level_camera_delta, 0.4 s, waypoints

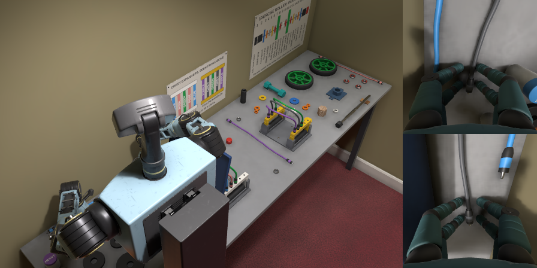R -257 1432 1274, -3 100 -3, -77 0 64, 21, tips 18 -19 131, 19 19 131, -19 19 131, -19 -18 131. L -504 1432 991, 2 100 4, 86 1 -51, 21, tips 18 19 131, 19 -18 131, -19 -20 131, -19 19 131. Base. Camera 1447, 0 68 73, 100 0 0

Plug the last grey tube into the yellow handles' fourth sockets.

R500502500500499500490t500506500i500496500m500495500r500505500 L500502500500500500489t500494500i500505500m500506500r500496500 B500500500
